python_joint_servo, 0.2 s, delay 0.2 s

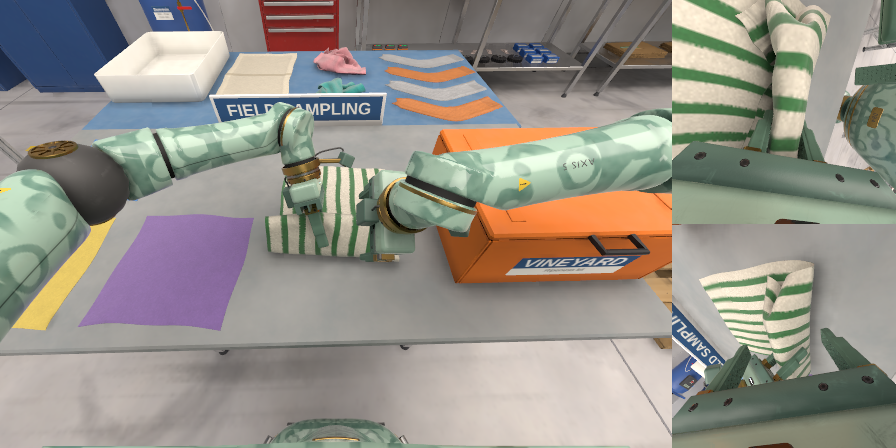R joints 102 33 -100 130 -149 86 166, 446 -54 107, 46 24 -86, -88 0 -47, 98. L joints 89 15 -93 68 -98 105 112, 470 26 39, -48 -25 -84, -86 -1 50, 30. Torso joints 292. Base. Head 0 52. Camera 161 0 471, 62 0 -78, 0 -100 0
right.servo_j([1.783, 0.581, -1.753, 2.270, -2.608, 1.501, 2.890])
right.gripper.move(0.098)
left.servo_j([1.549, 0.257, -1.624, 1.190, -1.706, 1.834, 1.956])
left.gripper.move(0.030)
torso.move(0.292)
base.move(0.000, 0.000, 0.000)
head.move(0.000, 0.900)

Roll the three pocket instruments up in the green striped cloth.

right.servo_j([1.777, 0.569, -1.776, 2.293, -2.687, 1.520, 2.927])
left.servo_j([1.545, 0.149, -1.693, 0.925, -1.630, 2.048, 1.734])
left.gripper.move(0.025)
